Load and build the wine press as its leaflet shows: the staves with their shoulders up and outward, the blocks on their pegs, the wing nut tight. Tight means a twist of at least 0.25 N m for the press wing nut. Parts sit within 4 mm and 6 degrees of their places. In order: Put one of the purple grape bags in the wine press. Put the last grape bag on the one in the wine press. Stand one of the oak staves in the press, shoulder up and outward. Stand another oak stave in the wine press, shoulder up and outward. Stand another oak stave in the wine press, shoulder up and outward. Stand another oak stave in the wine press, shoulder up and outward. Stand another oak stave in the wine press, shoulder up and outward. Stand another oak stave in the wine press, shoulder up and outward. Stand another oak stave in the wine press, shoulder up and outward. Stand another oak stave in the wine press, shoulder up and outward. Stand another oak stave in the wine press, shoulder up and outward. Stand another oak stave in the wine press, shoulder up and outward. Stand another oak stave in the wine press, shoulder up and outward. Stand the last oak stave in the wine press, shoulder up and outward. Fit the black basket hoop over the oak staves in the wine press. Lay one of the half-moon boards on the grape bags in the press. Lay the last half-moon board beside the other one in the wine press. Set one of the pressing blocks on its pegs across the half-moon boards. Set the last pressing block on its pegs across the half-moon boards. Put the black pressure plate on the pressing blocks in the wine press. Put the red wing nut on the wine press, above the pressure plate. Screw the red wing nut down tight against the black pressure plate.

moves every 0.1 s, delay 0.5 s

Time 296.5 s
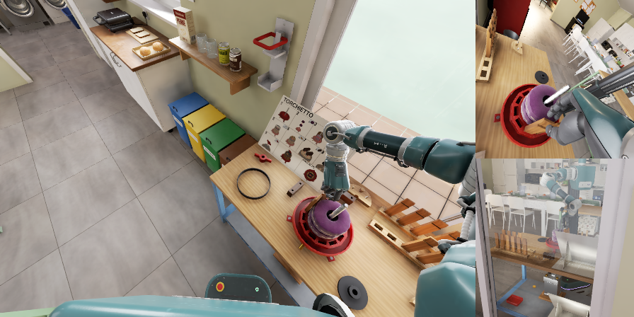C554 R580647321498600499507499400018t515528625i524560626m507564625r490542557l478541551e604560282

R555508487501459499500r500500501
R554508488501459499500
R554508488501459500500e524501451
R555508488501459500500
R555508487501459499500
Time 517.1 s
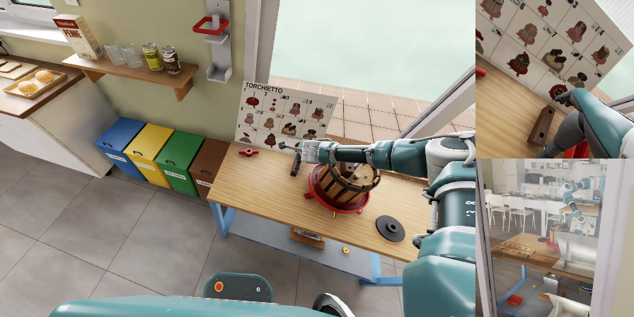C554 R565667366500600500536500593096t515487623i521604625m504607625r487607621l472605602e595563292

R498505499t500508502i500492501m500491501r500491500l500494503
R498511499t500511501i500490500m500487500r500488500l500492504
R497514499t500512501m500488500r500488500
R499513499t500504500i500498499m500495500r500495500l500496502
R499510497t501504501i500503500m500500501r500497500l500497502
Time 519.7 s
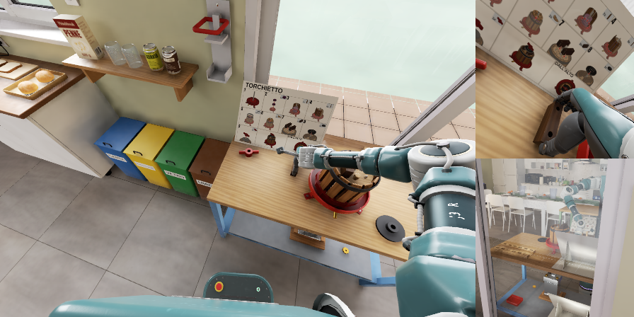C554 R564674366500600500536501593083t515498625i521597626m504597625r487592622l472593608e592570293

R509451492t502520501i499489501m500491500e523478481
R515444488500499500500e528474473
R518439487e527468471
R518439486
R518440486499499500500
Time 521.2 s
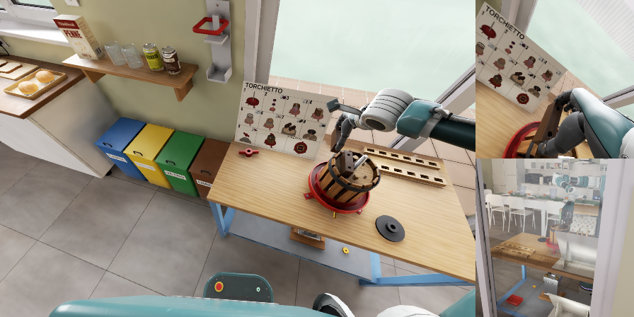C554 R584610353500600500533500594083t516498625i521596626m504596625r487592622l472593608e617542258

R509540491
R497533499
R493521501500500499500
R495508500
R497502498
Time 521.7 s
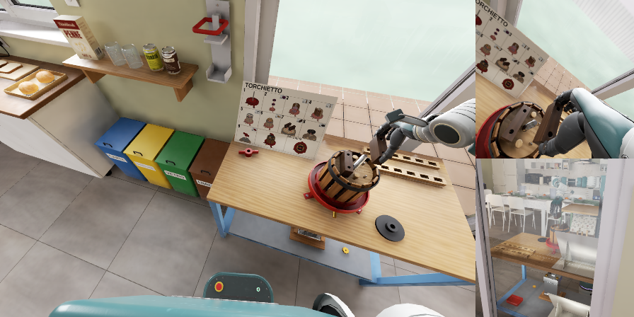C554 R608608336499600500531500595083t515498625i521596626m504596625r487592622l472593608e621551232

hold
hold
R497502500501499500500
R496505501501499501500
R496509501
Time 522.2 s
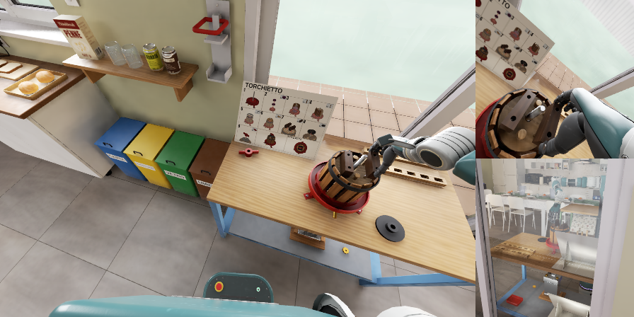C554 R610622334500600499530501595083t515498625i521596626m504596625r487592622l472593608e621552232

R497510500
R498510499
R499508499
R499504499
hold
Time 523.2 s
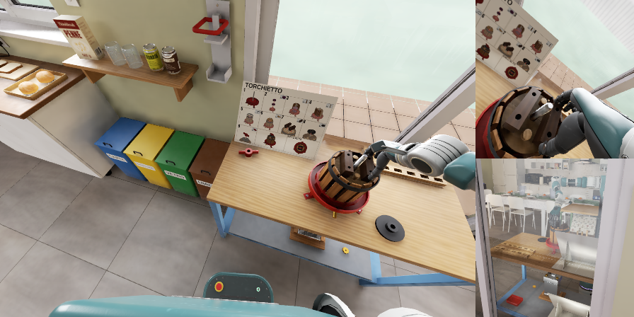C554 R609628335499600500529500596083t515498625i521596626m504596625r487592622l472593608e621552234

Rt500499500i500502500m500502500r500503500l500502499
R498499499t500498500i500502500m500503500r500503500l500503499
R498494499500499500500t500495499i500505499m500506500r500507500l500506498
R498487499t500493499i500505499m500507500r500512500l500509496
R499477499i500505499l500508496
R499471499m500503500
R498474499
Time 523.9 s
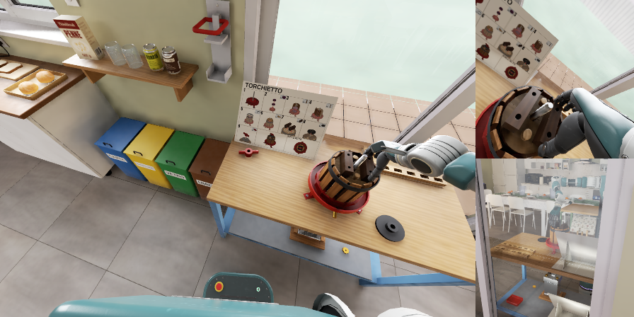C554 R609628335499600500529500596088t515495624i521599626m504598625r487594622l472595607e621552234

R498482498
R499491499
hold
hold
R499499499
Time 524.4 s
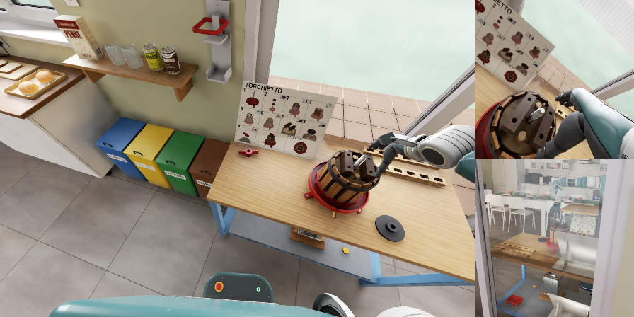C554 R609619335499600501529500596096t515488623i521605624m504606625r487606622l472604602e621552232

hold
hold
hold
hold
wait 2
R499499499
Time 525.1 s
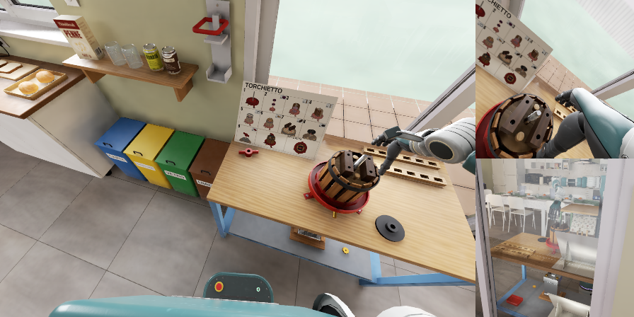C554 R609615335499600500528500596096t515488623i521605624m504606625r487606622l472604602e621552231

hold
hold
hold
R499499499
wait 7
R499498499
hold
hold
R498499499500500499500
hold
hold
Re500500500
Re500500500
Re500500500
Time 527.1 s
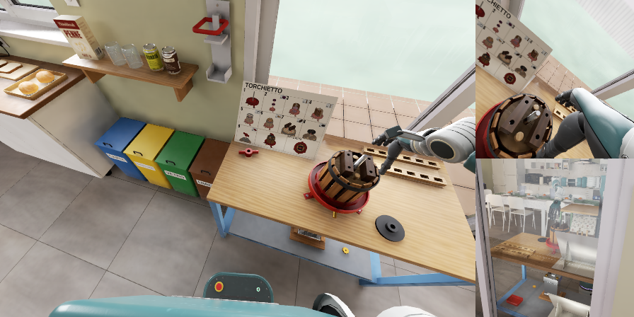C554 R609615335499600500528500596096t515488623i521605624m504606625r487606622l472604602e621552231

R498500500e500500500
Re500500500
Re499500500
Re500500499
Re499500500
Rt500506501i500496501m500498500r500498500l500498501e499500500
R501499496500498500500t500511501i500489501m500493500r500493500l500494503e500501495
R505499491500496500500t500515501i500485501m500488500r500488500l500491505e500502488
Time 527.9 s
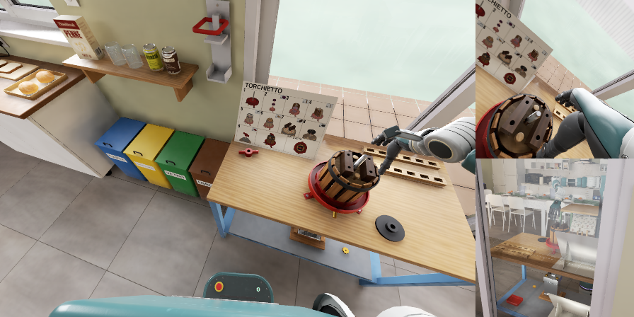C554 R609615335499600500528500596096t515488623i521605624m504606625r487606622l472604602e621552231

R514499483501492500500t500513500i500488500m500488500r500488500l500489504
R522499474501489500500t500512500i500489500m500488500r500488500l500489503
R530501465501485500500t500506500i500496500m500488500r500488500l500491501
R535504459501481500500t500505500i500495500m500490500r500495500
R537514458501478500500i500496500m500495500r500495500
R533527462501477500500t500503500i500499500m500501500
R527541469501477499500t501510500i500496500m500499500
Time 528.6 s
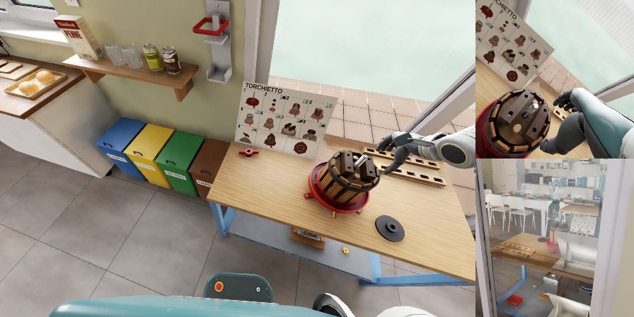C554 R613615331499600501520499598071t515505624i521589625m504593625r487593622l473591608e621553226

R521549477501477499500t500502500i500498500
R517554481500478500500t500508499i500494499m500495499
R515555483501479500500t500495500i500501500m500499500
R514555483501479499500
R515554483501479499500e505497560
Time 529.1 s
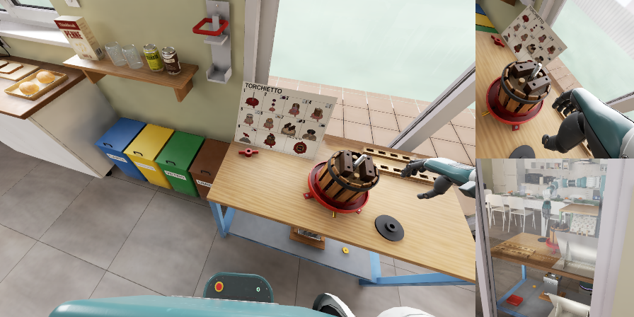C553 R631623312498600502485497599055t515512624i521583626m504584625r487583622l472584609e618557210

R514551485501482499500e499525546
R510551485502483501500e492557524
R506554485502485502500e475609497
R503570479501488504500e443674493
R505576466e441673484
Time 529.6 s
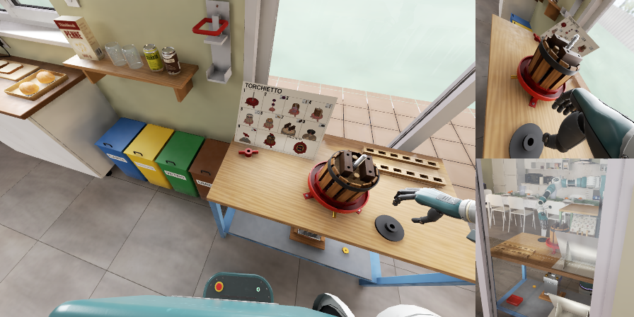C553 R640652301498600502450497586052t515513624i521581625m504581625r487582622l472584609e620556222

Re443665469
hold
hold
hold
Ri501504500m500504500
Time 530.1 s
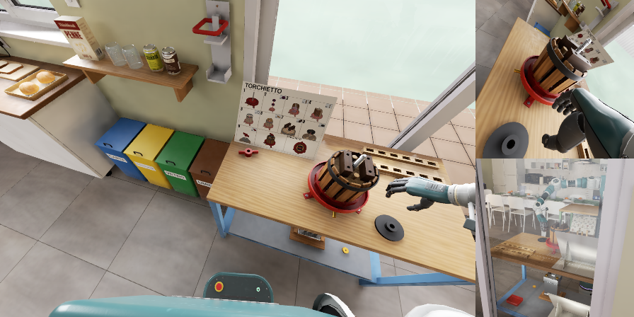C553 R638651316503600507428498569054t515512624i521581625m504581625r487582622l472584609e621558238

Rm500504500
hold
Ri500499500m501500500
Ri500499500m500499500
hold
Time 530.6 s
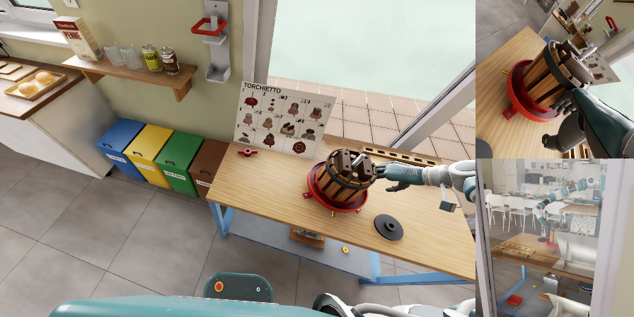C553 R631656328499599515418491557052t515512624i520579626m504580625r487582622l472584609e614580245

R498495507500499499500
hold
Rt500501500r500499500l500498500
R499502500t500505500i500495500m500495500r500495500l500494500
R499508501l500493500
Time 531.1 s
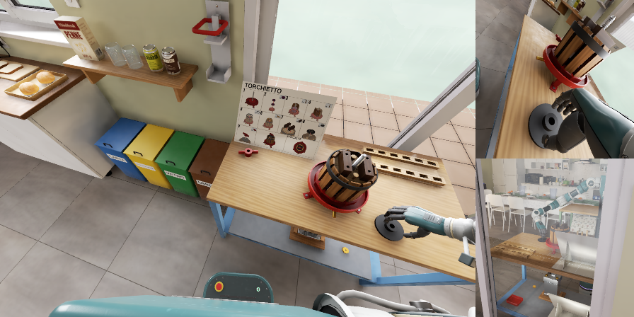C553 R643673296495600503435494576054t515512624i521581626m504582625r487582622l472584609e605600229

R499513502t500505500i500495500m500495500r500495500l500494500
R499514501t500504500i500494500m500495500r500495500l500494500
R498510500t500504500i500494500m500495500r500495500l500494500
Rt500504500i500494500m500495500r500495500l500494500
R498501498t499504500i500494500m500495500r500495500l500495500
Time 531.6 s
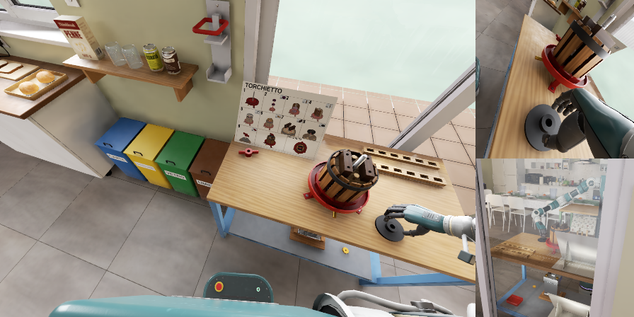C554 R644674296496600503434495575049t515515625i521579626m504579625r487579622l472580609e606599230

Rt499505500i500494500m500495500r500495500l500495500
Rt500506500i500499500m500495500r500495500l500495500
Rm500495500r500495500l500495500
Rt500503499i500497499m500499500r500494500
R498501499t501517496i499487497m500496498r500495500
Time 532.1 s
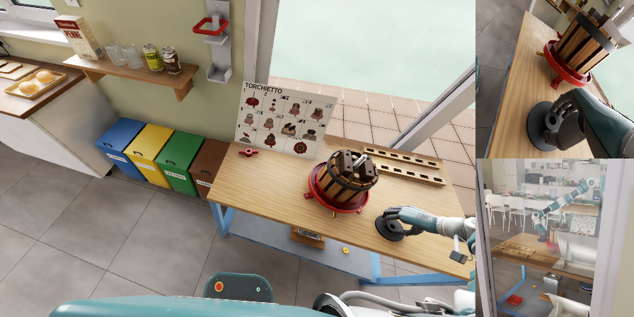C554 R644679297496600503434495575036t516519625i521570626m504571625r487572622l472570609e605601235

Rt502532490i499480494m501492496
Rt504540484i499476491m501489495
Ri499476492
Rm500489496r500499500l500499500
hold
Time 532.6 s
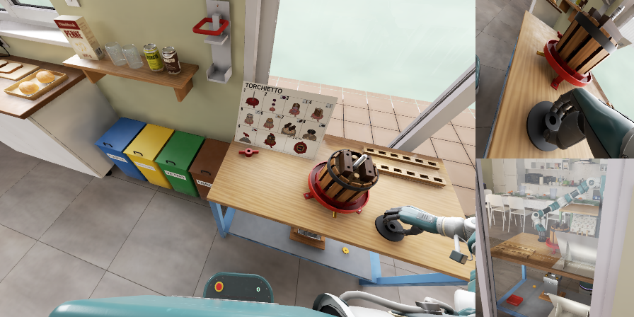C554 R644679297496600503434496575032t515521625i522569626m504567626r487563622l472563609e605601235

Ri497475491
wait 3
R498499500
R498498500
R498496500
R498494499
R498489499t505530490i499478493m501490497
R498483499
R497475500t505533488i498476492m501489496
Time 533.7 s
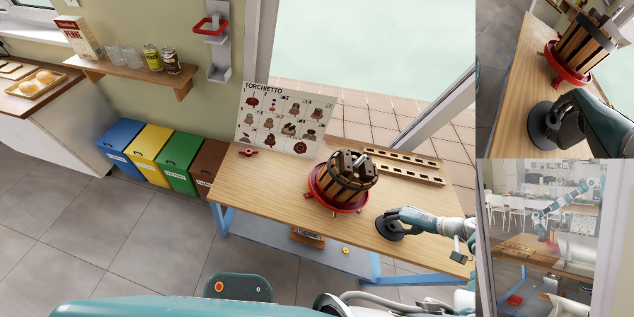C553 R644679297496600503434495575028t514525624i522568626m503567625r488560622l472562609e605601235

R496465501t504537485i498474490m501489495
R492452506
R487443510
R483439513e511479485
R482439513e511478489
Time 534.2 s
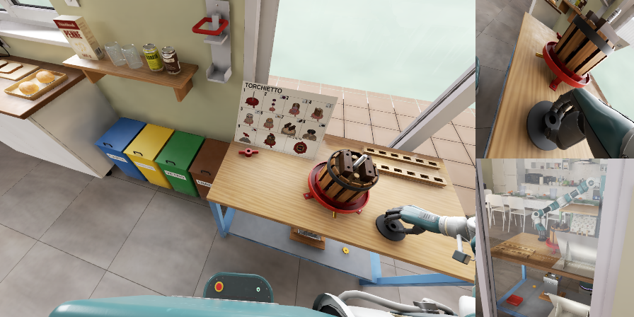C554 R644676297496600503434495575028t516525624i522569626m504566625r488560622l472562609e605600231

R482439513500500500500e510480494
R482440513e509481498
R482440513e509481502
R481440514e509480505
R478443518e509479509
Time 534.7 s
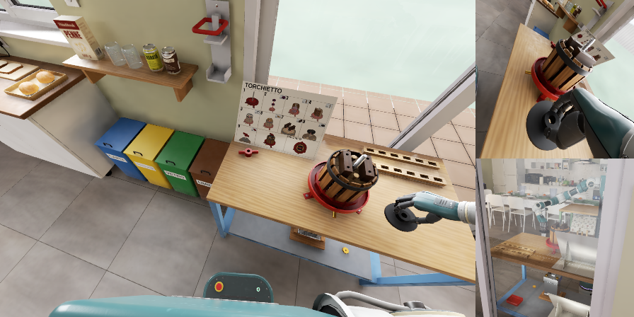C554 R639652301496600503434495575027t516525624i522568626m504566625r488560622l472562609e609593221

R473448522e510476514
R466460529500500500500e510473517
R461472533e510469518
R467485528e508471515
R475493520501500500500e506472510
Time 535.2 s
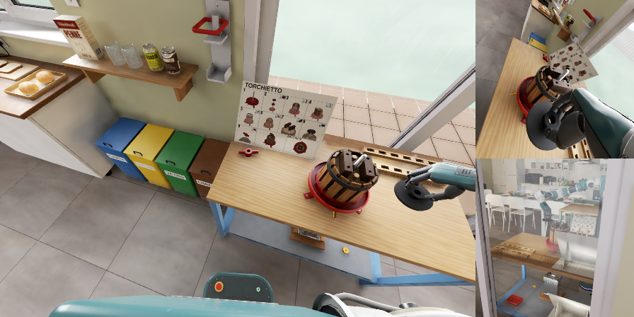C554 R631622308497600503434496575027t516525624i522568626m504566625r488560622l472562609e614582220

R481497515e505472510
R482498514e502486510
R482499515e498510515
R477502520
R474507523
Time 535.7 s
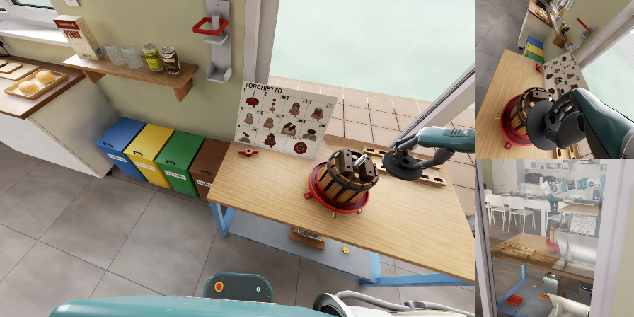C554 R615604323497600502434496575027t516525624i522568626m504566625r488560622l472562609e619568227

R480509516
R491510506t502537485
R498506498
R500501497
hold
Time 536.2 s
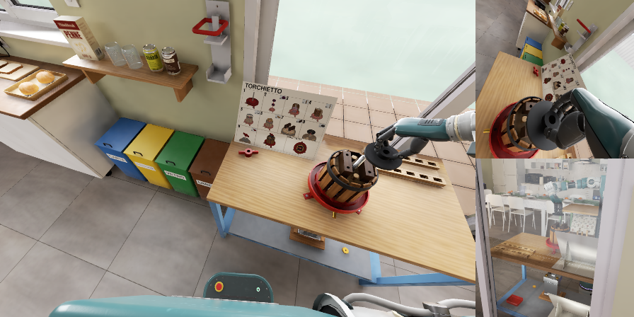C554 R605606332497600502434496575027t516525624i522568626m504566625r488560622l472562609e620567234

hold
hold
hold
R499502501498500500500
R499508503497500501500
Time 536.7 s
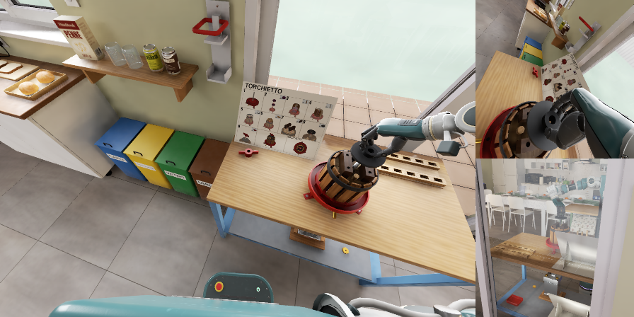C554 R601610337497600503434496575027t515525624i522568626m504566625r488560622l472562609e618573238

R499513503
R499515500
R498516499500500500500
R498517500
R498514500
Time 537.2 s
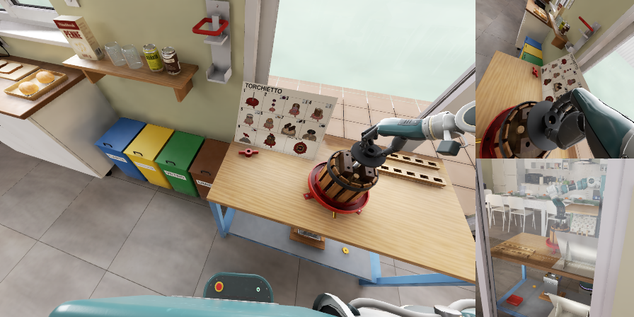C554 R601611337497600502434496575027t515525624i522568626m504566625r488560622l472562609e618573239

R498511500
R499506500t506537485
R499503500
hold
R498500499
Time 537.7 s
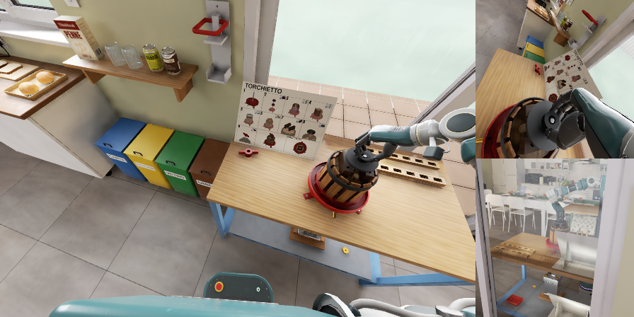C554 R601620338495600500434497575027t514525624i522568626m504565625r488560622l472562609e616578241

hold
hold
R498502500t504529491i498481494m500493498
R498503500t501510498i499493498m500498499
R498502499t500499500i500501500m500501500r500501500
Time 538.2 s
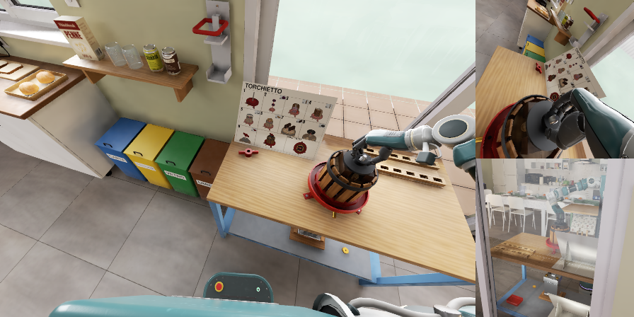C554 R601623338495600500434497575027t514525624i522568626m504565624r488560622l472562609e616580241

Rm500502500r500502500l500502500
Rt500499500i500502500m500502500r500503500l500503500
R499501499t500499500i500503500m500503500r500503500l500503500
R499495499t500495499i500506500m500506500r500507500l500507500
R498486499t500491500i500510500m500511501r500514500l500514501
R496470499t501490500i499510500m500512501l500514500
R491460501500501500500t501495500r500512500l501510500
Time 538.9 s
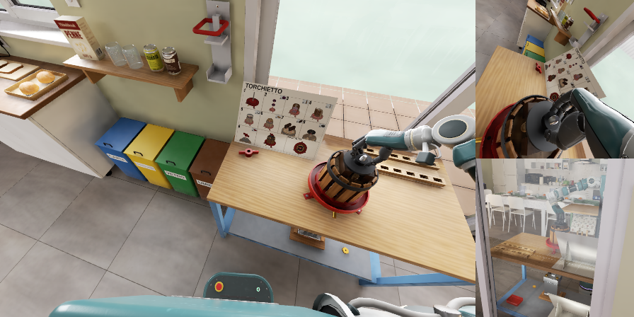C554 R601624338495600500434497575031t514521624i522569626m504566624r488561622l472562609e616580241

R474469512500504499500i499502500r500507500l501507500
R455486523499508499500t500501500
R443497530500510500500l500502500
R442499532500510500500
R443500530500510499500
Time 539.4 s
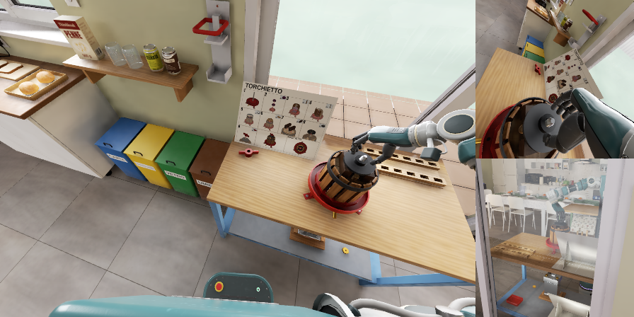C554 R600618338495600500434497575050t515513624i522579626m504578625r487575622l472577610e616578241

R443499530501510499500
R443501529501510499500
R444505529501510500500
R446515529500511500500
R449525527500511499500
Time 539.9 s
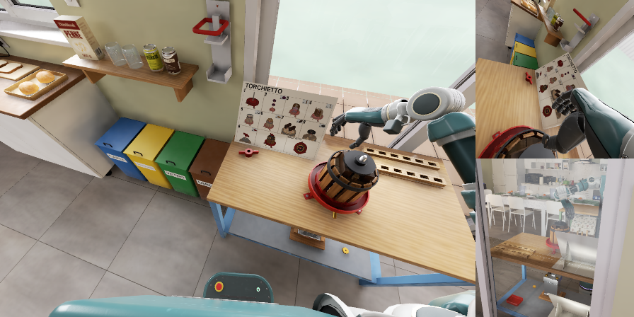C554 R579610350496600499444498583054t515512624i521581626m504581625r487582622l473584610e612583255

R454536523500511499500
R460544520501510499500
R465551518501510499500
R467553517501510499500
R467553516500510500500
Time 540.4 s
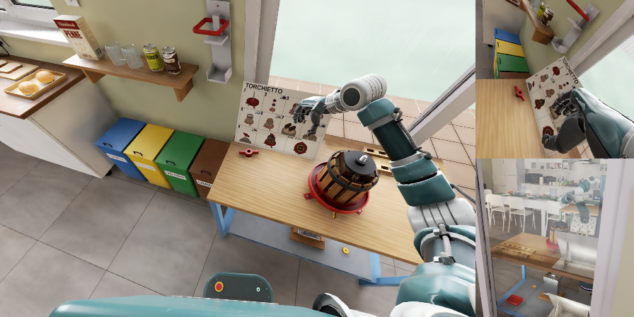C554 R551613366497600500460499592054t515512624i521581626m504581625r487582622l473584609e597591275

R467554516500510500500
R467554517500510499500e460514511
R468553516500510499500
R472549514501509499500
R478544511501507499500
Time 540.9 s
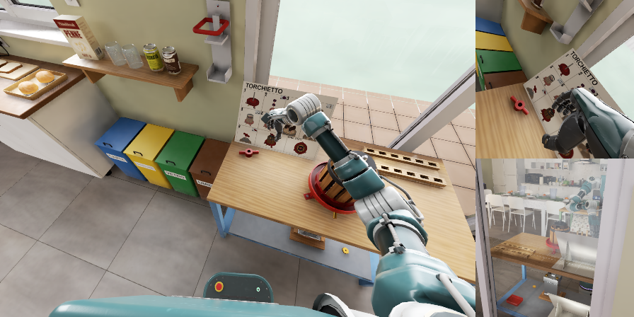C554 R531635378499600500478500597054t515512624i521581626m504581625r487582622l473584609e579602284

R487534506
R496523502500502500500
R501512499
hold
hold
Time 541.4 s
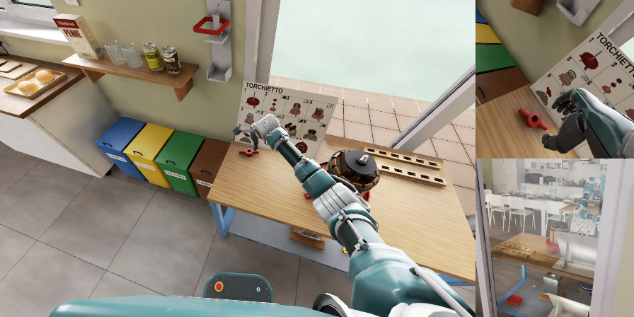C554 R514661387499600499495501600054t515512624i521581626m504581625r487582622l473584609e558608290

hold
hold
hold
R500500498
hold
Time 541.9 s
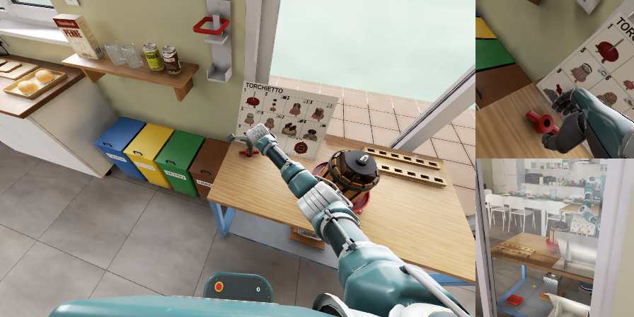C554 R511671389499600499499501600054t515512624i521581626m504581625r487582622l473584609e550609291

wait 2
R498506498t500506500i500495500m500495500r500495500l500496500
R496513496
R496517496i500495500m500495500r500495500l500496500
R498515498t500504500i500494500m500495500r500495500l500496500
R500509499t500503500i500494500m500495500r500494500l500496500
R499503499t500503500i500494500m500495500r500494500l500496500
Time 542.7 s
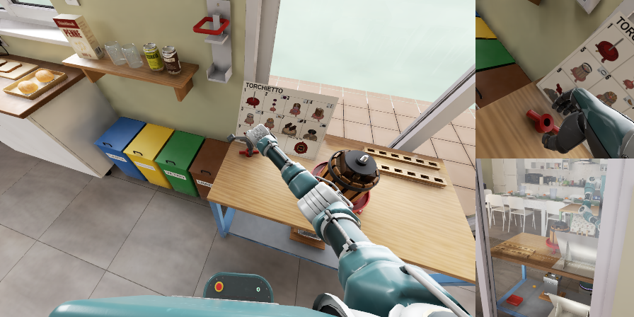C554 R512671389499600499499501600054t515512624i521581626m504581625r487582622l473584609e550610291

Rt500504500i500494500m500495500r500494500l500496500
Ri500498500m500495500r500494500l500496500
Rt500504500m500495500r500494500l500496500
Rt500506499i500494498m500498499r500495500l500494500
R500500498t501519495i500486496m500495498l500492500
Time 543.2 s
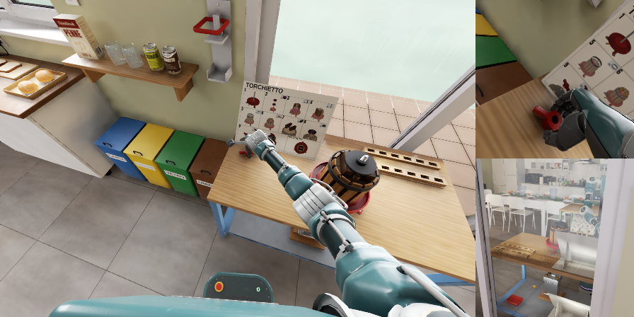C554 R511678388499600499499501600038t515519624i521572626m504573625r487573622l472577609e548611291

Rt502528491i499482495m500493497
hold
Ri499482495m501491497r500499500l500498500
Rt503527492
R500498499t503527491i499481495
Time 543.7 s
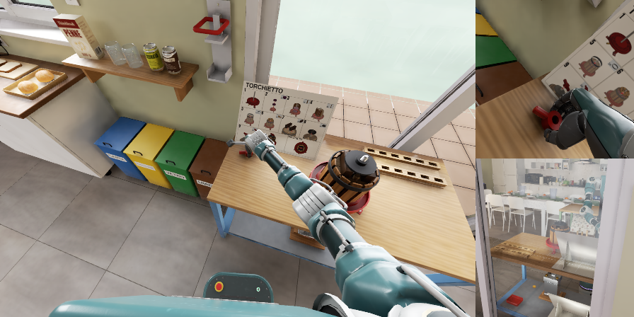C554 R511678388499600499499501600032t515522624i521569626m504568626r487564622l472570609e547611291

R499497499t503528490i499481494
R499496499t503529490m500490497
R498493499i499480493m500490496
R498488500t504533488i498478493m500488496
R499483499t504536485i498477492m501488495
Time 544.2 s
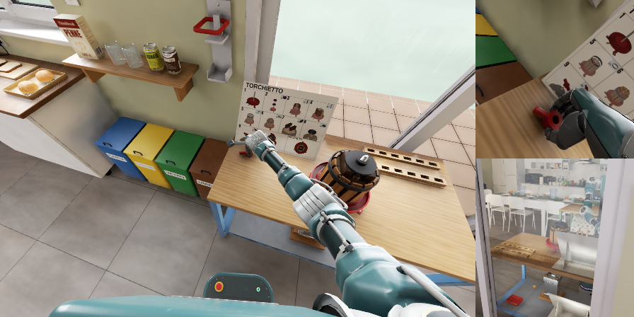C554 R511679388499600499499501600028t515525624i522568626m504568625r488562622l472563609e548611291

R504473496501501500500
R512466492
R527462485500501500500m500487495e537498490
R539463477499502500500e546498484
R546464473499503500500e549497479
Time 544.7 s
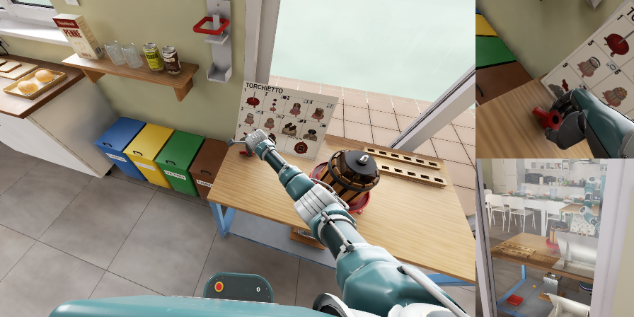C554 R511676388499600499499501600028t515525624i522568626m504568625r488562622l472563609e548611290

R547464472e547494478
R547464473500502500500e545491477
R547464473500502500500e543488476
R547464472499503500500e542485476
R547463472
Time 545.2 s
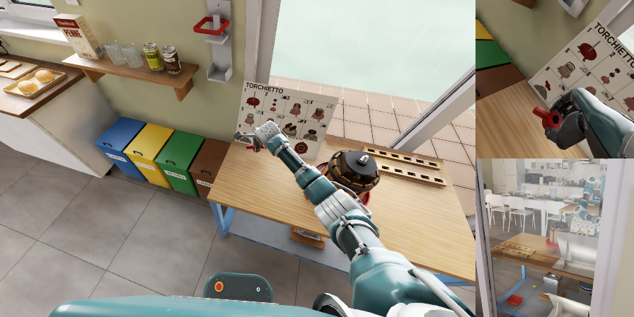C554 R521661382499600500501500600027t515526624i521568626m503568625r487562622l472563610e564611285

R547464472499502500500
R547463473500502499500
R548464473500503499500
R547463473500503500500
R547464473499503500500
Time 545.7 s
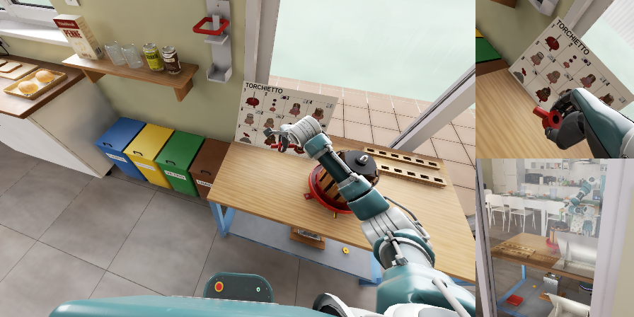C554 R545643368499600500505500600027t515526624i521568626m503568625r487562622l472563610e586606272

R547463473499502500500
R547463473499502500500
R546464473500502500500
R543467474500502500500
R536473478500502500500e517448467
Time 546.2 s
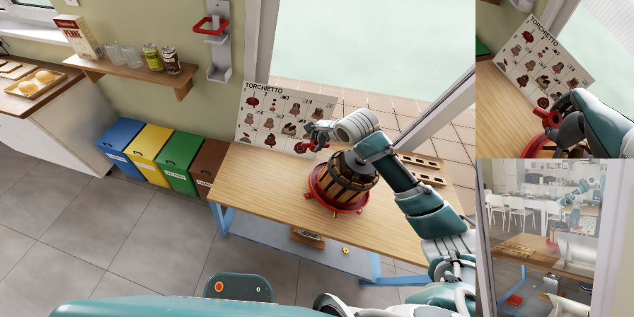C554 R570625354500600500510500600027t515526624i521568626m503568625r487562622l472563610e605594257

R523487486
R511501493
R503505497
R500501499
hold
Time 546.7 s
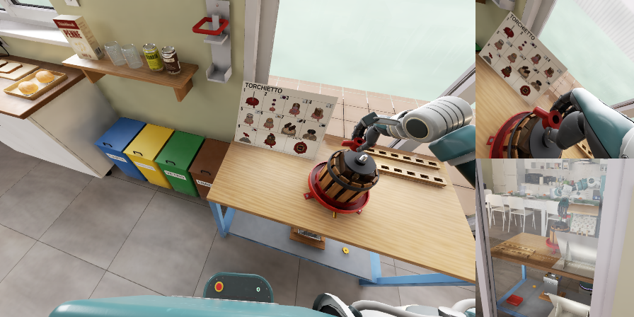C554 R594607341499600500514500599027t515526624i521568626m503568625r487562622l472563610e618573239

hold
hold
R499504499
R499509499501500501500
R498514499502500501500
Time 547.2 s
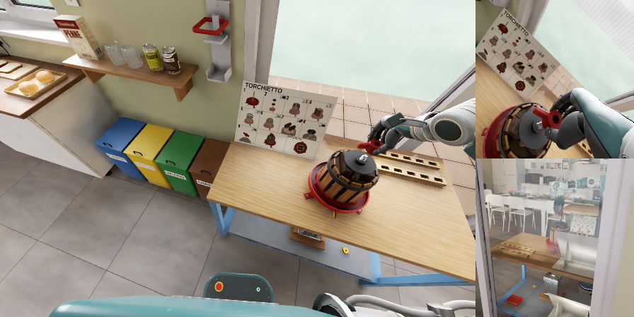C554 R601606337499600500515500599027t515526624i521568626m503568625r487562622l472563610e620562233

R498514499502500501500
R498512498
R499508499
R499505499
R498503499500502500500t504535486i499476491m502487495
